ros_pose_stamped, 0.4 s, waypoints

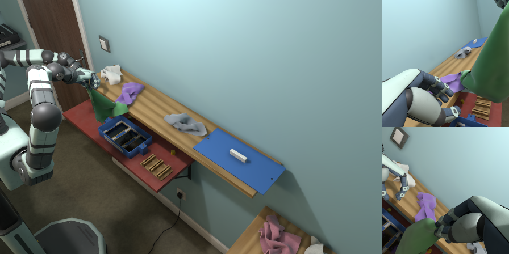R 430 -47 1321, 19 15 -97, 98 3 19, 0, tips 11 36 105, 18 42 105, 3 43 106, -11 39 102. L 513 81 1203, -20 -60 -78, -77 59 -26, 17, tips 12 -25 104, 18 -54 105, 4 -54 105, -11 -55 102. Base. Camera -49 -1132 2116, 53 50 -69, 69 -72 1
right_pose: {position: {x: 0.4305, y: -0.0473, z: 1.3210}, orientation: {x: 0.685, y: 0.718, z: 0.118, w: 0.016}}
right_gripper: {position: 0.0000}
right_thumb: {thumb_x: 0.0106, thumb_y: 0.0359, thumb_z: 0.1048}
right_index: {index_x: 0.0182, index_y: 0.0415, index_z: 0.1052}
right_middle: {middle_x: 0.0027, middle_y: 0.0425, middle_z: 0.1058}
right_ring: {ring_x: -0.0110, ring_y: 0.0388, ring_z: 0.1021}
left_pose: {position: {x: 0.5127, y: 0.0807, z: 1.2033}, orientation: {x: 0.380, y: -0.862, z: 0.249, w: 0.224}}
left_gripper: {position: 0.0171}
left_thumb: {thumb_x: 0.0123, thumb_y: -0.0245, thumb_z: 0.1042}
left_index: {index_x: 0.0178, index_y: -0.0542, index_z: 0.1051}
left_middle: {middle_x: 0.0036, middle_y: -0.0542, middle_z: 0.1050}
left_ring: {ring_x: -0.0106, ring_y: -0.0553, ring_z: 0.1018}
base: {forward: 0.0000, left: 0.0000, turn_left: 0.000}

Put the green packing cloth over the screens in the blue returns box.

right_pose: {position: {x: 0.4303, y: -0.0476, z: 1.3211}, orientation: {x: 0.685, y: 0.719, z: 0.119, w: 0.016}}
right_gripper: {position: 0.0001}
right_thumb: {thumb_x: 0.0169, thumb_y: 0.0704, thumb_z: 0.0847}
right_index: {index_x: 0.0153, index_y: 0.0223, index_z: 0.0946}
right_middle: {middle_x: 0.0043, middle_y: 0.0313, middle_z: 0.0996}
right_ring: {ring_x: -0.0110, ring_y: 0.0387, ring_z: 0.1021}
left_pose: {position: {x: 0.5544, y: 0.0304, z: 1.2070}, orientation: {x: 0.286, y: -0.947, z: 0.128, w: 0.075}}
left_gripper: {position: 0.0180}
left_thumb: {thumb_x: 0.0121, thumb_y: -0.0237, thumb_z: 0.1042}
left_index: {index_x: 0.0177, index_y: -0.0547, index_z: 0.1050}
left_ring: {ring_x: -0.0107, ring_y: -0.0552, ring_z: 0.1019}
base: {forward: 0.0003, left: -0.0001, turn_left: 0.000}
